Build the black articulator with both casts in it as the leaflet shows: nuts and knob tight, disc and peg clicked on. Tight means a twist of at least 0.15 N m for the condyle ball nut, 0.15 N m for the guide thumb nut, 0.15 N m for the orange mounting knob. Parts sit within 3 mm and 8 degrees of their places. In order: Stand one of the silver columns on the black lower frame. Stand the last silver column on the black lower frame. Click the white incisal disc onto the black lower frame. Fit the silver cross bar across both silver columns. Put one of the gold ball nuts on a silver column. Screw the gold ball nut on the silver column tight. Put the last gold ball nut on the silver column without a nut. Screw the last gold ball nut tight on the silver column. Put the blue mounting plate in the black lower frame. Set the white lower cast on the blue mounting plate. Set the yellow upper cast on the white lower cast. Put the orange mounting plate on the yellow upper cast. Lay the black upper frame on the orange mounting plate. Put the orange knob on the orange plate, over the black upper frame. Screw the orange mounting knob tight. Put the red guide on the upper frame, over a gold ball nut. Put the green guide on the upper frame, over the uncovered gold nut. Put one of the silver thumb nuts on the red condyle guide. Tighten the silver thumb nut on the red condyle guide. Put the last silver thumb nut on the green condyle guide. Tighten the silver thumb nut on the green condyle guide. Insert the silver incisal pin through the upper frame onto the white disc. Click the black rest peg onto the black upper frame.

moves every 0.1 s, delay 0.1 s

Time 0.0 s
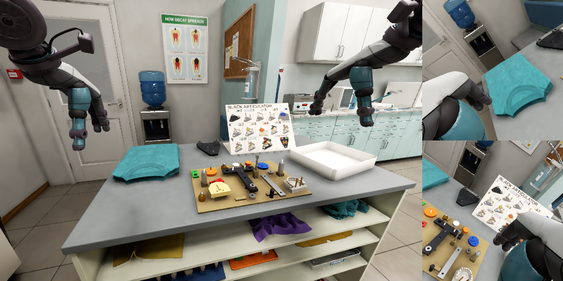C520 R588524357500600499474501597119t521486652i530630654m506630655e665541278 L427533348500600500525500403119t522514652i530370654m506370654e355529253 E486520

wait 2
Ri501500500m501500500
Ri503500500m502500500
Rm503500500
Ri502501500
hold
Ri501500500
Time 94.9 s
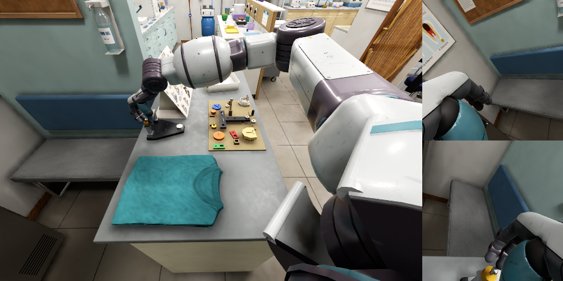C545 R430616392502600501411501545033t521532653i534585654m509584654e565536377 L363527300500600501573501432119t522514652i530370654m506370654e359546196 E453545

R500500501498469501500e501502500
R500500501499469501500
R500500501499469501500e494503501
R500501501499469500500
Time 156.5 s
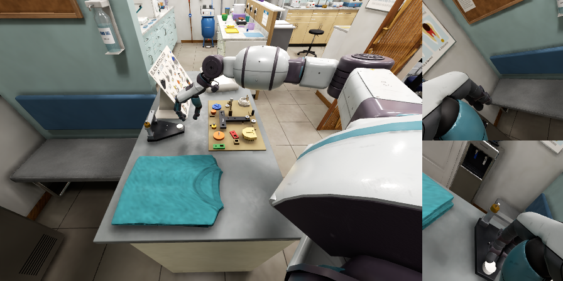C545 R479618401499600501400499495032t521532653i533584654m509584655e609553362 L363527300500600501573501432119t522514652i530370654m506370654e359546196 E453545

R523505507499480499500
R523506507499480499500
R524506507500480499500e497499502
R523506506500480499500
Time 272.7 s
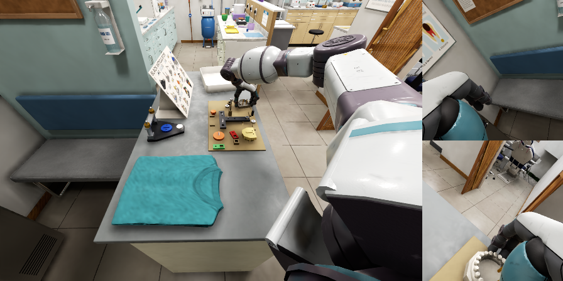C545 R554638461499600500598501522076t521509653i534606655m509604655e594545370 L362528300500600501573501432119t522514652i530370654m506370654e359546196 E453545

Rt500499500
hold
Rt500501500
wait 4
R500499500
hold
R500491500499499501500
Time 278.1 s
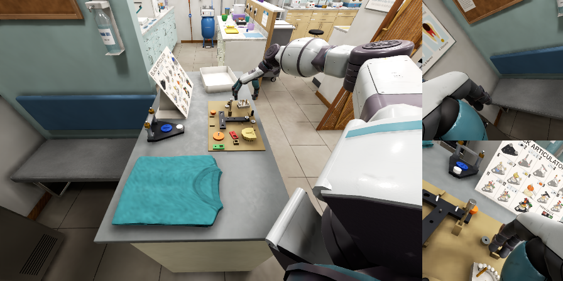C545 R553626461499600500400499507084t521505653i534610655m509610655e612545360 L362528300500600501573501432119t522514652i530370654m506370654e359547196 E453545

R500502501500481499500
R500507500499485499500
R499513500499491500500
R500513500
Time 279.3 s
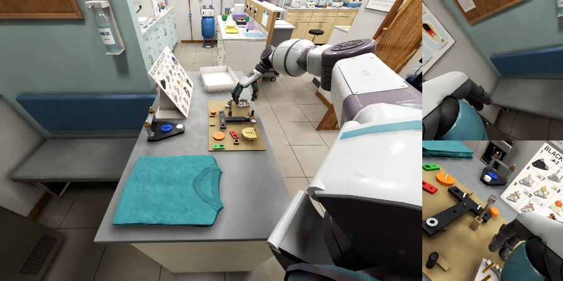C545 R553631461499600499402499479084t521506653i534610655m509610655e599547367 L362528300500600501573501432119t522514652i530370654m506370654e359546196 E453545

R500514500500501500500
R500507500
hold
R500500500
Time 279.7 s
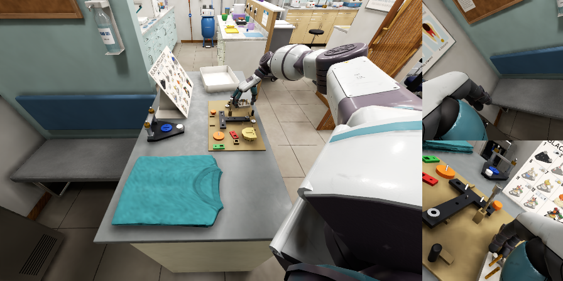C546 R553638461500600499402499481084t521506653i534610655m509610655e598550368 L362528300500600501573501432119t522514652i530370654m506370654e359546196 E453545

hold
hold
R500500500
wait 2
R500501500
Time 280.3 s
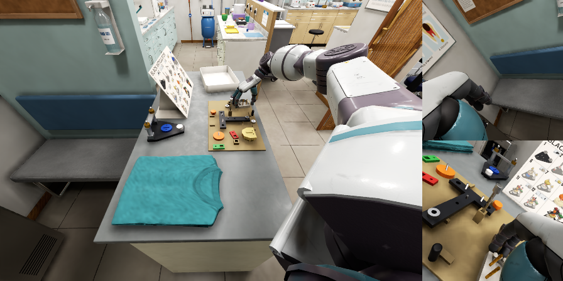C545 R553638461500600499402499481084t521506653i534610655m509610655e598550368 L362528300500600501573501432119t522514652i530370654m506370654e359546196 E453545

hold
hold
hold
hold
R500501500501500500500
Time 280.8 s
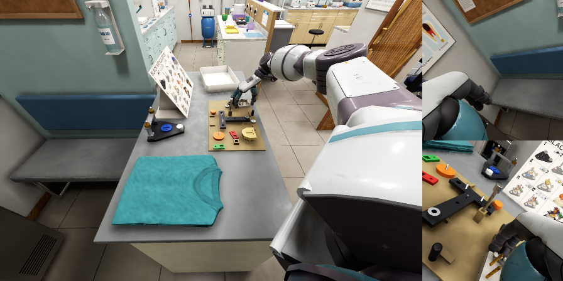C545 R553638461500600499402499481084t521506653i534610655m509610655e597550368 L362528300500600501573501432119t522514652i530370654m506370654e359546196 E453545

hold
hold
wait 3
R500501499
hold
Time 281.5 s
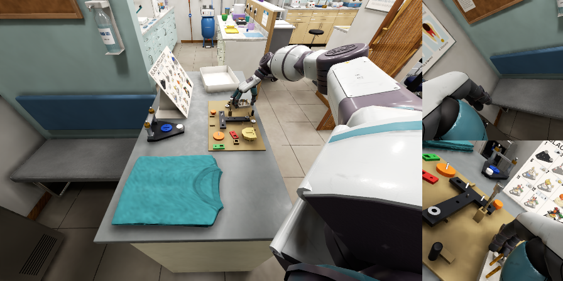C545 R553638461500600500402500481084t521506653i534610655m509610655e598550368 L362528300500600501573501432119t522514652i530370654m506370654e359546196 E453545

hold
Rm501500500
hold
R500500500
hold
Rt500504500i499497500m500497500
Rt500506500i499496500m500495500
Ri500496500m500495500
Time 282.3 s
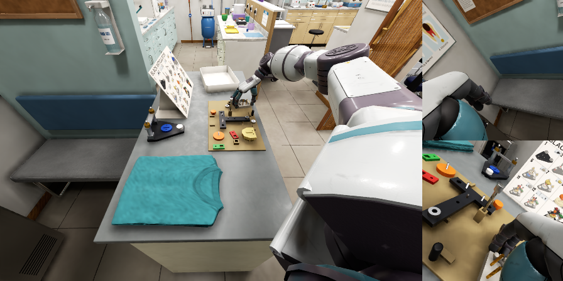C545 R553638461499600500402500481081t521507653i534608655m509609654e598550367 L362528300500600501573501432119t522514652i530370654m506370654e359546196 E453545

Rt500505500i500496500m500495500
Rt500505500i500496500m500495500
Ri500495500m500495500
Rt500499500i500495500m500501500
Rt500507500i500498500m500497500
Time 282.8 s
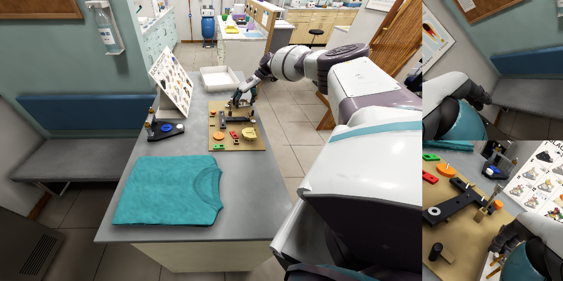C545 R553638461500600500402500481070t521512653i534603655m509604655e598550367 L362528300500600501573501432119t522514652i530370654m506370654e359546196 E453545

Rt501516499i499495500m500493499
Rt501523498i499491499m499489498
hold
Rt501522497i499489499m500488498
Rm500488498
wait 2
R500489500
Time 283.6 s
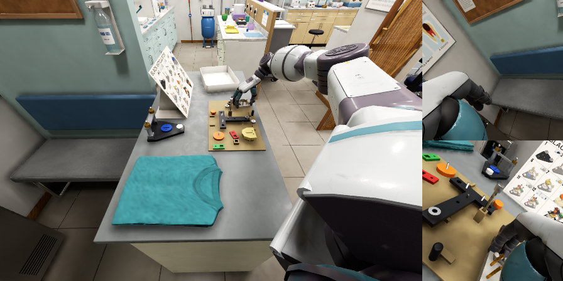C545 R553638461500600500402500481068t522515653i533602655m509603654e598550367 L362528300500600501573501432119t522514652i530370654m506370654e359546196 E453545

R500477500
R500462500
R499453499500501500500
R495447497499504500500e517481491
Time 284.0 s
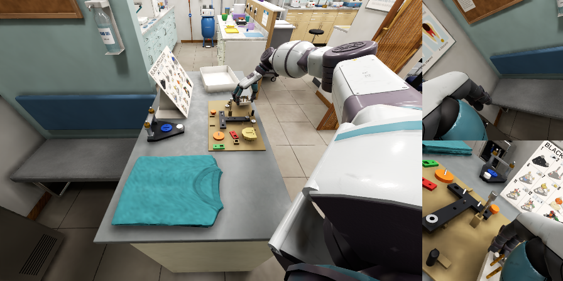C546 R553630461500600500402500481068t522515653i533602655m509603654e601547366 L362528300500600501573500432119t522514652i530370654m506370654e359546196 E453545

R489446495499509500500
R478451490500515500500
R469459485500518500500
R460471479500519501500
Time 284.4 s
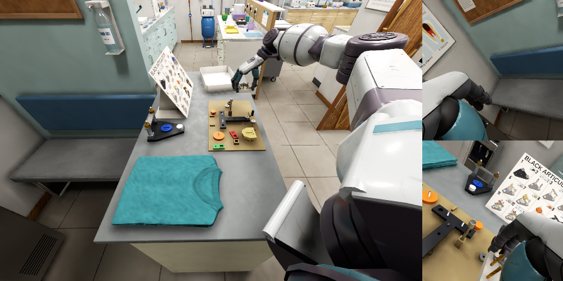C546 R549609459500600500400500492068t522515653i533602655m509603654e610541361 L362528300500600501573500432119t522514652i530370654m506370654e359546196 E453545

R454482476500520501500
R450491474500520501500
R448495474501519501500
R448497474501519501500
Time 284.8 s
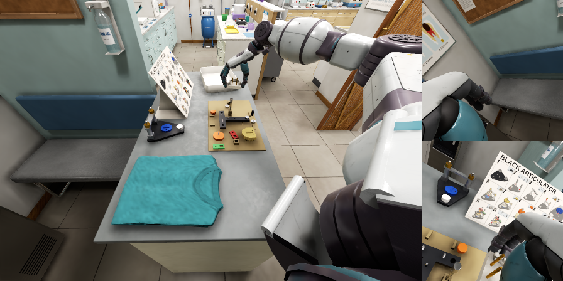C545 R531601450501600500402501520068t522515653i533602655m509603654e619541356 L362528300500600501573500432119t522514652i530370654m506370654e359546196 E453545

R449498474501520501500
R449498474500520501500
R449498473500519501500
R449499473501519501500e488493510
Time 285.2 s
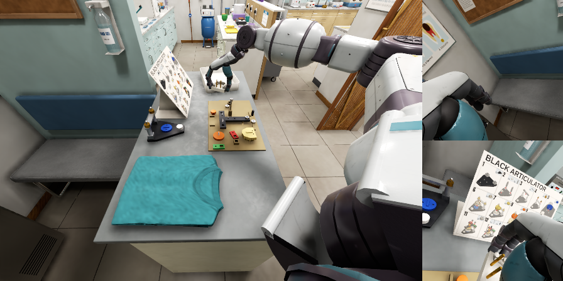C545 R511599440501600500411501546068t522515653i533602655m509603654e620541355 L362528300500600501573500432119t522514652i530370654m506370654e359546196 E453545

R448498474501520501500e482490512
R448497474501520501500
R448498473500519501500
R449498474500519500500
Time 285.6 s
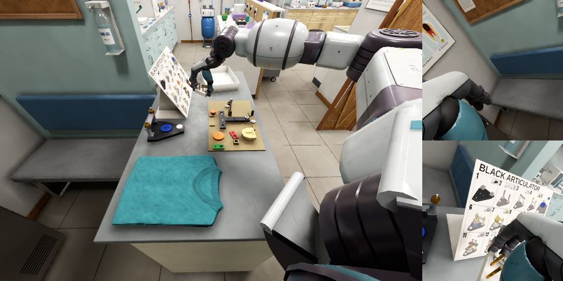C545 R490599429500600501427500569068t522515653i533602655m509603654e613538360 L362528300500600501573500432119t522514652i530370654m506370654e359546196 E453545

R449498474500520500500e458486521
R448498474501520500500e452485521
R449498474501520500500e448486520
R449502474500520500500e442488519
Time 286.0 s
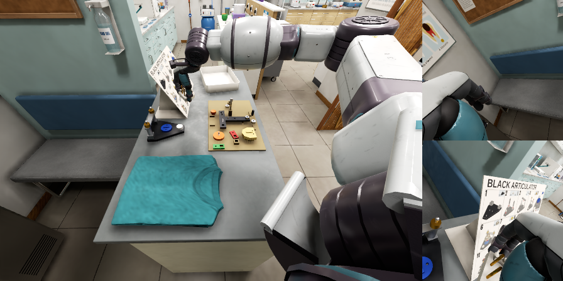C546 R470598418500600501449499586068t522515653i533602655m509603654e597533368 L363528300500600501573500432119t522514652i530370654m506370654e359546196 E453545

R451510475500520500500e438490517
R456524478500519499500e439496514
R464535482500518499500e442504511
R476545488500515500500e454512508
